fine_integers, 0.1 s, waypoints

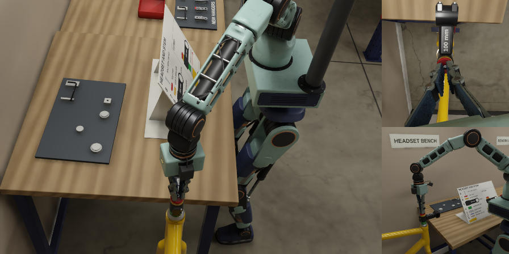R 353 509 195, 0 1 -100, -97 -24 0, 8. Base. Camera 427 1128 1167, -9 -65 -75, -100 5 8
35317,50875,19517,-24681,19356,81,759,0,0,0

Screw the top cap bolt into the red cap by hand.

35284,50870,19327,-18572,25248,78,1779,-46,-26,1
